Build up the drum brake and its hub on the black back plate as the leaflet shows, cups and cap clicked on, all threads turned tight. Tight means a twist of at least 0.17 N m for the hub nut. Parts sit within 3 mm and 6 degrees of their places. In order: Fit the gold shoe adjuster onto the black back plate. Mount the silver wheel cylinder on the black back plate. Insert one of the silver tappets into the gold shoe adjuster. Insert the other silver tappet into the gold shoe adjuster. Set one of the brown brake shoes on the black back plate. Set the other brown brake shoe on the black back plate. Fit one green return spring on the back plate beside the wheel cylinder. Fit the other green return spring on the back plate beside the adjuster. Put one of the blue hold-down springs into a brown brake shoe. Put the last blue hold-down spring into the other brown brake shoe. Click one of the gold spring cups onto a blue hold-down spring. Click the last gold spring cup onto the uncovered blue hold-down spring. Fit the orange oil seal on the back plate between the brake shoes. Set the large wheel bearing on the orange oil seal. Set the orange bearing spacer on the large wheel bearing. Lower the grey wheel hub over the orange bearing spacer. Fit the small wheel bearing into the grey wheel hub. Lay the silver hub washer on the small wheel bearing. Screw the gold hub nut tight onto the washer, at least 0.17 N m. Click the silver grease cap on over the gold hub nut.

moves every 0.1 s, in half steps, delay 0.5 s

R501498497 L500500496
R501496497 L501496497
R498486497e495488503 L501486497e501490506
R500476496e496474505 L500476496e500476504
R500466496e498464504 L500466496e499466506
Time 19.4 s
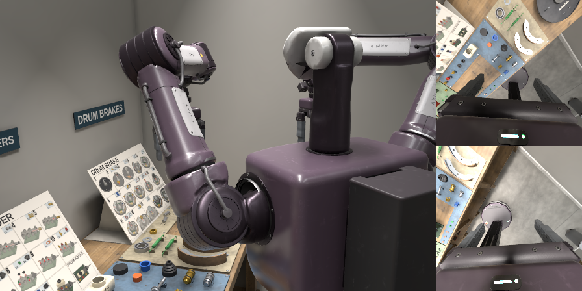C514 R569565514500600500590500544110e629502467 L472569503500600500590500544110e470502425

R500456496e495458503 L500456496e503462505
R501446497e490454499 L499448498e510458505
R501448497e490454499 L499450498e509458506
R499456498e495456503 L500456496e503460505
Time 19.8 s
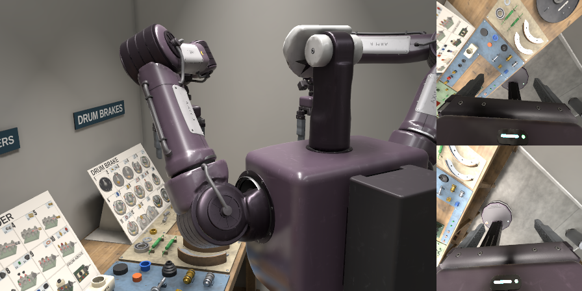C514 R569563514500600500590500544110e629501467 L473567503500600500590500544110e470501425

R499460498e496458505 L500460496e500462504
R500460496e498460504 L498460497e500462504
R500458496e497458502 L498458497e501462506
R500458496e495458503 L501458497e503460505
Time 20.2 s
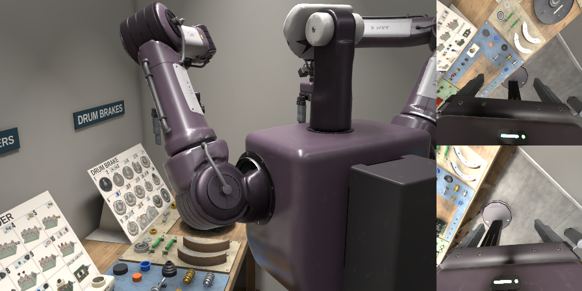C514 R569553514500600500590500544110e629492466 L472557503500600500590500544110e471492425

R500458496e496458505 L501458497e503460505
R501458497e496458505 L500458496e500460504
R499460498e496458505 L500460496e499462506
R498458497e495458503 L500460496e501462506
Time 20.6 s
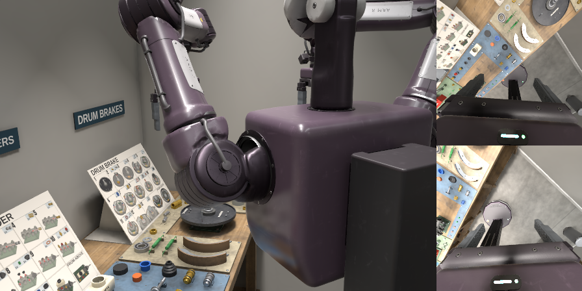C514 R569544514500600500590500544110e628483466 L472548503500600500590500544110e471483425

R500456496e495458503 L500458496e503462505
R500458496e496460505 L501460497e501462506
R500460496e496460505 L501460497e501462506
R501460497e496460505 L500460496e500462504
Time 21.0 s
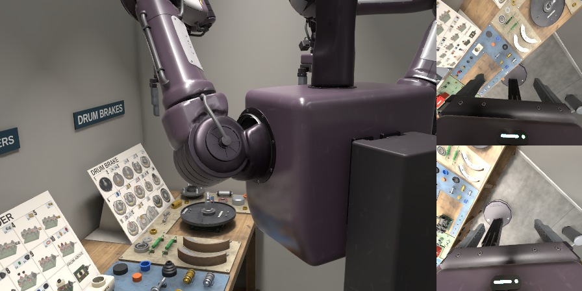C514 R569533514500600500590500544110e629471466 L472537503500600500590500544110e471472425

R501466497e500462507 L500466496e496464505
R500476496e502470511 L500476496e491470505
R498488497e500484507 Le496484505
hold
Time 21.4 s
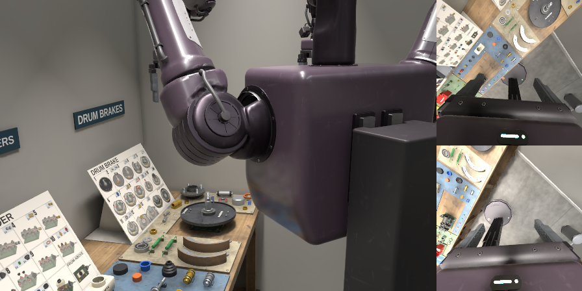C514 R569525514500600500590500544110e628464466 L473529503500600500590500544110e471465425

L499498498
hold
hold
hold
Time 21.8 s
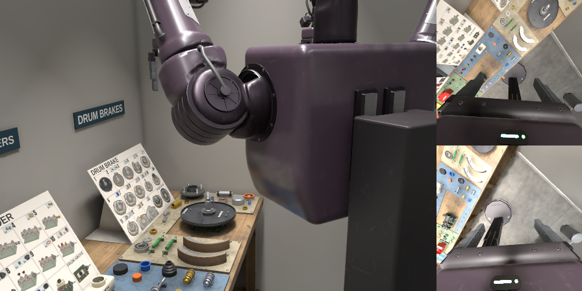C514 R569519514500600500590500544110e629456467 L473523503500600500590500544110e470457425

R502500496
R506506501500502500500
R513516511497504502500
R525530518495506503500
R534544524493510504500 L501500497
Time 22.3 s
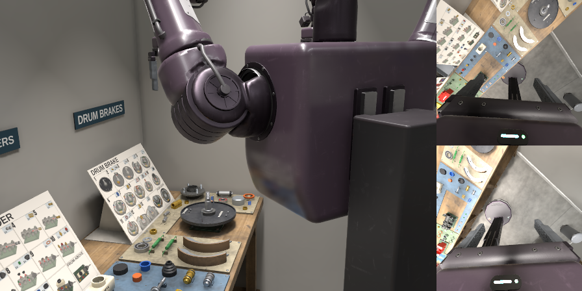C514 R569519514500600500590500544110e629456467 L472523503500600500590500544110e470456425

R542560526490512504500
R548576525489512505500
R554592519486514504500e541556543
R555608509483516503500e544566546
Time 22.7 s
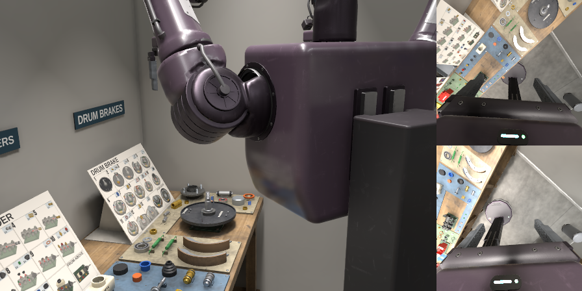C514 R571522516499600498591502542110e631457468 L472523503500600500590500544110e470456425

R555622497482516502500e544572541
R552634482480516503500
R547644462478516502500
R540646443477516500500e538594524
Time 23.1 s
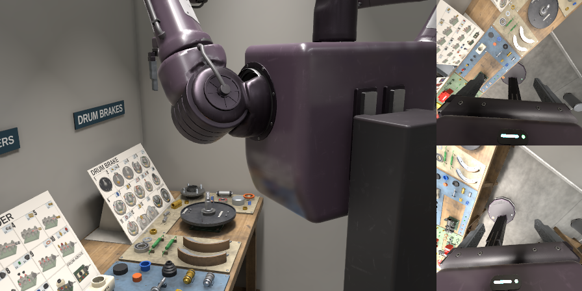C514 R581537522495599490594508533110e638465474 L472523503500600500590500544110e470456425

R532646422475514501500
R522642402475512501500
R511632388475510501500e528598497
R502618377475510501500e522600489
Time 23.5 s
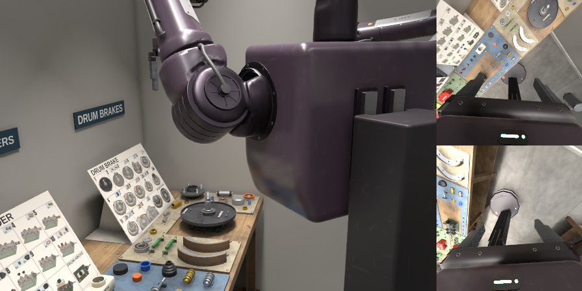C514 R593566521490596476597515519110e649482483 L473523503500600500590500544110e469456425

R495600369475508501500
R487582367478506502500e513584476
R482566371479504504500e509574473
R478550380480504503500e507570470
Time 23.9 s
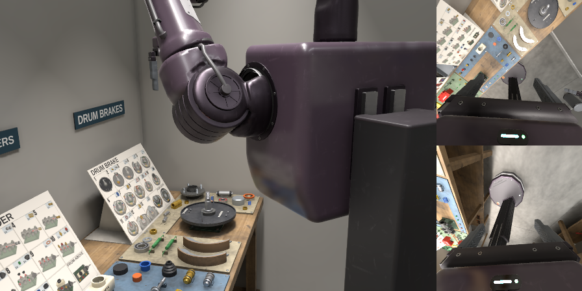C514 R599599503486590458598518506110e658503485 L473523503500600500590500544110e469456425

R477536394485504502500e505560469
R478524410488502503500e500550474
R480516430489502502500
R484508451492502502500
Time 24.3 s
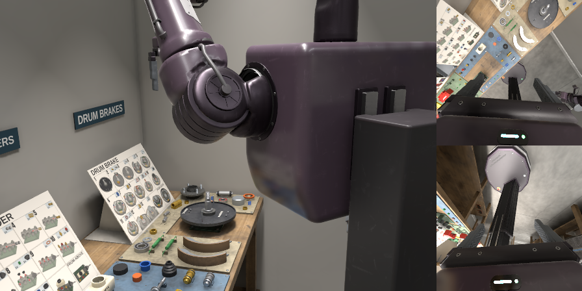C514 R597623471481578441598521496110e663528480 L473523503500600500590500544110e470456425

R491504470
R497500488
R500498496
hold
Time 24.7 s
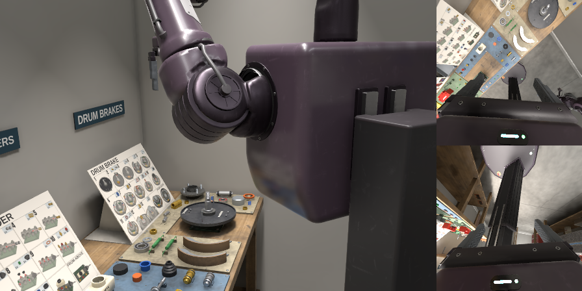C514 R592629453479572434597522492110e663537475 L473523503500600500590500544110e470456425

hold
hold
hold
R500498496
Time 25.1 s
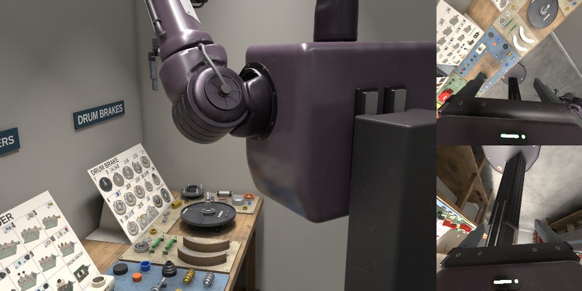C514 R591630448477570432597522491110e663540473 L473523503500600500590500544110e470456425

R499498494
hold
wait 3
R493502500501502502500
R480510503502506503500
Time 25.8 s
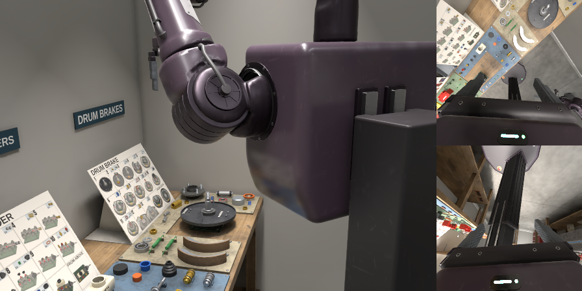C514 R591630447477570432597522491110e663540473 L473523503500600500590500544110e470456425

R465520508504512507500
R451526511508518509500e498536473
R439532516512524512500e497540464
R432538523512530512500e494546459
R428544532512536512500e491550451
R426548540513542511500e488552442
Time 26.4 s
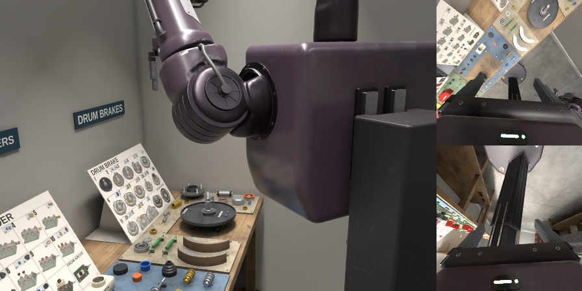C514 R588632448474570434596524488110e663542472 L473523503500600500590500544110e470456425

R433550548516548507500e484550432
R446556554513552502500e479550424
R462562556510558496500e473546418
R481568554509562492500e469540411
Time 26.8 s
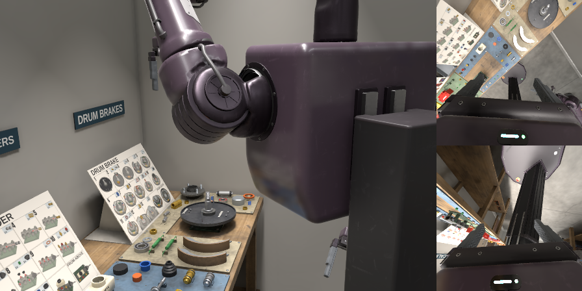C514 R572641454453572449588535468110e662553462 L473523503500600500590500544110e470456425

R505574546506564487500e465534404
R529578532502566480500e459528403
R552580515496566474500e455518403
R570582495492564472500e450512406
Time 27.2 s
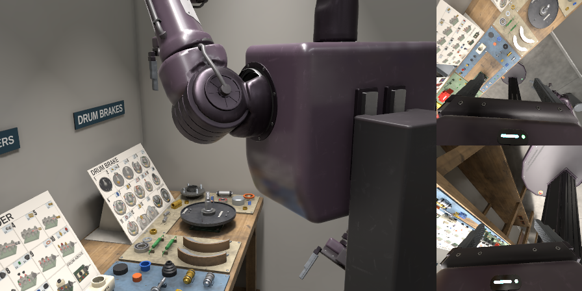C514 R560654467437574478569541440110e657564445 L473523503500600500590500544110e470456425

R582580469488560470500e446504409
R589574446485556467500e446498416
R590566428482552467500e447492425
R587556416481548469500e448488434
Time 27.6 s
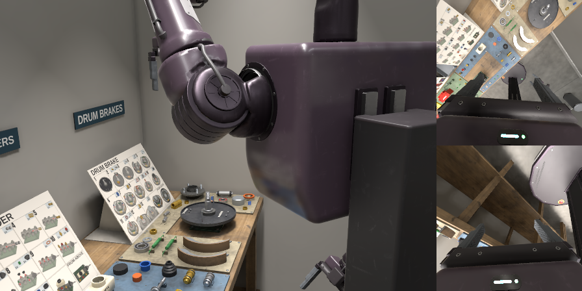C514 R563669474442581505542535416110e651570429 L473523503500600500590500544110e470456425

R577544408481542472500e450486441
R567532407480536475500e456486452
R554522415482530478500e463488462
R542514427484524482500e468490470
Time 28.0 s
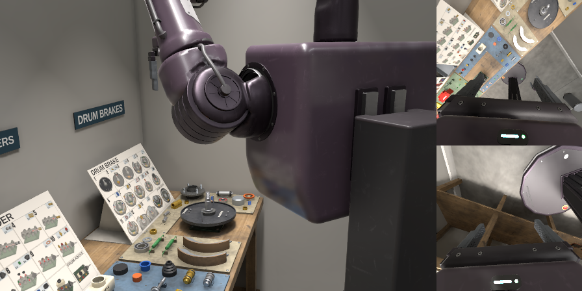C514 R582686466468593516506519402110e640571410 L472523503500600500590500544110e470456425

R528508446490516487500
R517504463493508493500
R507500484496504498500
hold
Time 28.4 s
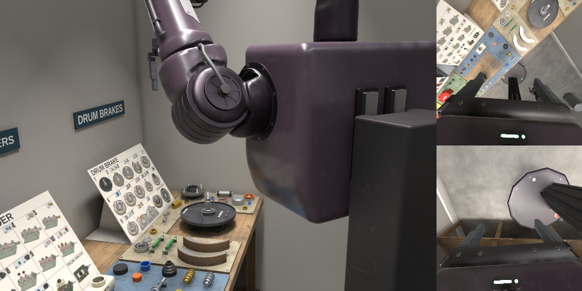C514 R599696444494600506476505403110e627567395 L472523503500600500590500544110e470456426

R500500500
hold
hold
hold
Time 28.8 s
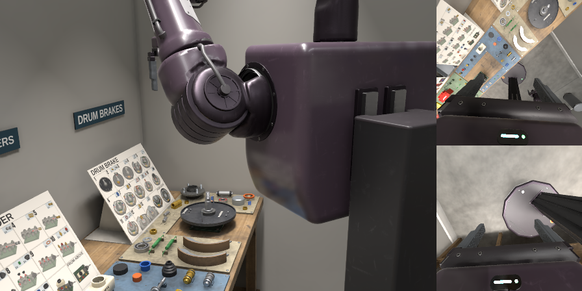C514 R603697436501600500468500405110e624566392 L472523503500600500590500544110e470456426

hold
R500500500
hold
R502500499
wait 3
L499504498500502500500
L498514501500508500500
L497528507500514500500e483516515
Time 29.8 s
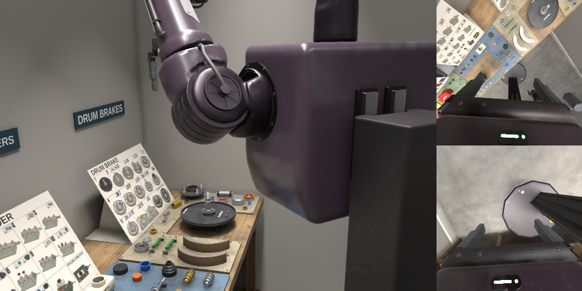C514 R603697436501600500468500405110e624566392 L472523503500600500590500544110e470456426

L495542510497520499500e475524525
L491554512497526499500e471530529
L491566515499530498500e464536529
L492578514499534498500e459546532
L494586513499540498500e455554534
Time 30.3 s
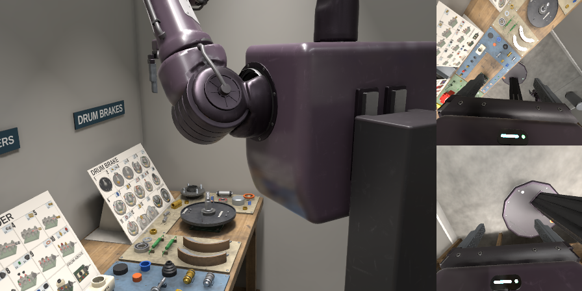C514 R604697436500600500468500405110e624566392 L472525504500600500592500540110e469457426

L494594513501542497500e454562533
L495602510501542494500e453570531
L495608508501544494500e454578528
L495610503502544496500e454586524
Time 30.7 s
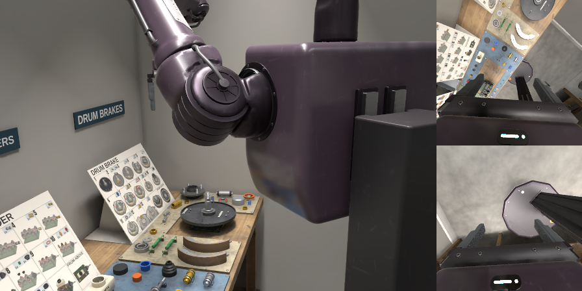C514 R603697436501600500468500405110e624566392 L470541508501600497599500516110e460466434

L496610498505542497500e457588517
L498610492505542497500e459590509
L494606487505540497500e465588505
L494604483504536500500e468592498
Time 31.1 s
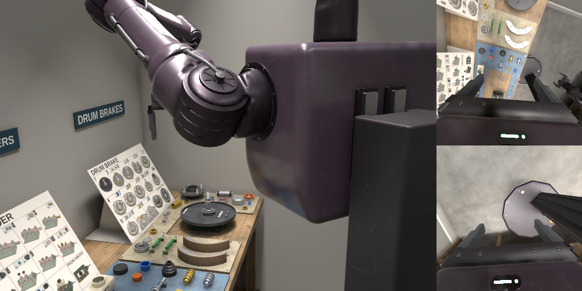C514 R604697436501600500468500405110e624566392 L469561510503600497599497487110e453477439

L494598478506532501500e470590490
L492592475504530502500e478576488
Re500502500 L489582471502528503500e483570484
L489572471502524503500e486564481
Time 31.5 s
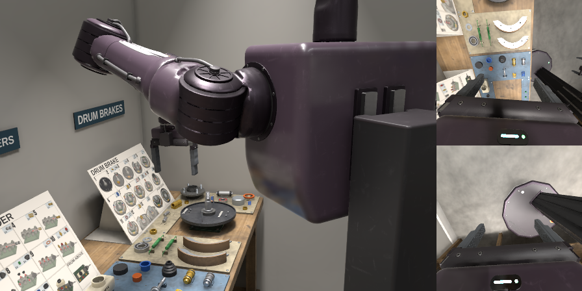C514 R603697436501600500468500405110e624566392 L468586510505600498589495455110e443496443

L489564471501520502500e489556481
L490554473501516502500e492550484
L492544475500512504500e494540483
L495530480500510504500e496528486
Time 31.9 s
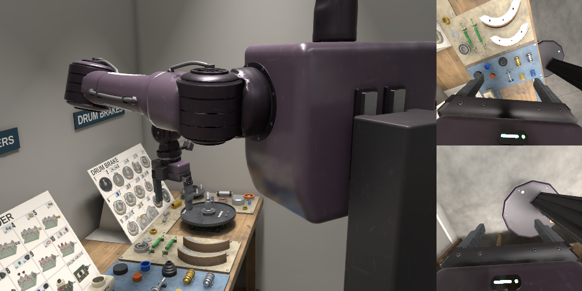C514 R603697436501600500468500405110e624566392 L466608506504600500576497435110e437515442

L496520486499506503500e499516494
L498508492500504500500e499506498
Le500502500
L503498498
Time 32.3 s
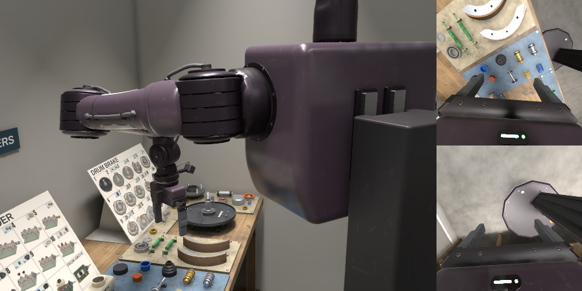C514 R603697436501600500468500405110e624566392 L463622500502600500565499424110e434528437

hold
hold
hold
hold
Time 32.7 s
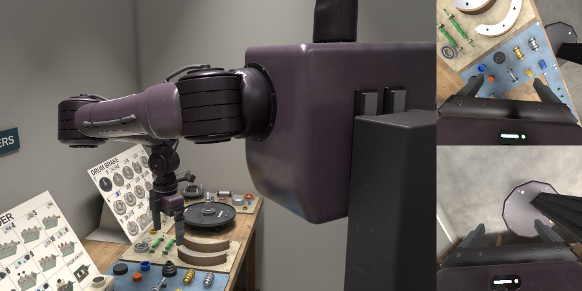C514 R603697436501600500468500405110e624566392 L462626497500600500562500421110e433532435

hold
L502496496
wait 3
B501499500
B503496502
B506490504
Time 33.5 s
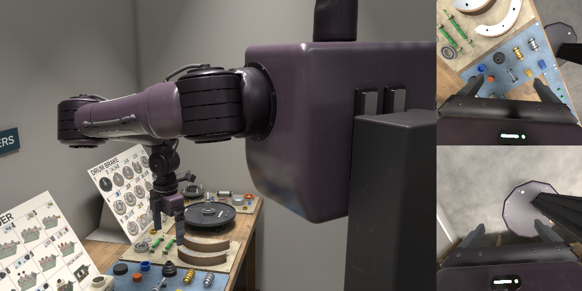C514 R603697436501600500468500405110e624566392 L462626497500600500562500421110e433532435

B510483506
R504500502500500500500 B514478508
B518473511
B521467513
B524462514
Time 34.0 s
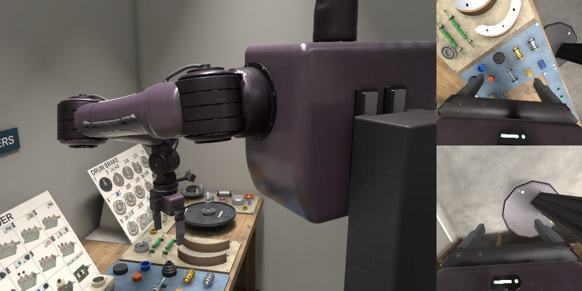C514 R604697436501600500468501405110e624566393 L462625497500600500562500421110e433532435

B527458516
B530455518
B532451519
B534448520
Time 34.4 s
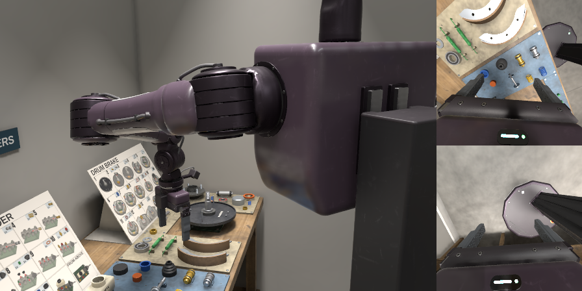C514 R609697447501600501470501405110e630566404 L466625505500600500564500423110e438532442

B535446521
B537444522
B538442522
B539441523
